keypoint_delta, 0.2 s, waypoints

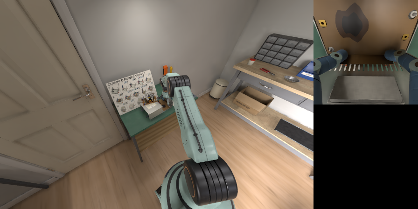R 110 739 744, 17 98 11, -9 -9 99, 74, tips 0 -44 147, 39 24 147, -39 23 147. Base. Camera 769, 0 73 68, 100 0 0

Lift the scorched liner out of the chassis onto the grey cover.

R504500503503499507504498498t500501500i498501500m500500500 B500500500
